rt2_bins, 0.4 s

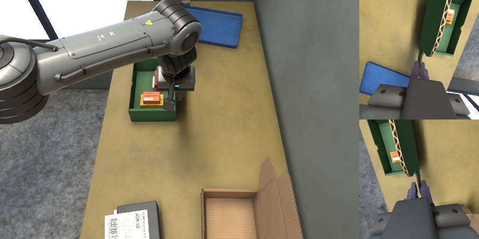R 570 -159 204, -3 21 -98, 100 4 -2, 13. L 561 148 204, -1 -21 -98, -100 -3 2, 3. Base. Camera 591 -598 800, -1 51 -86, 100 2 0

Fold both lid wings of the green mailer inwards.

0 122 128 128 129 123 106 255 122 127 127 128 123 149 255 128 128 128
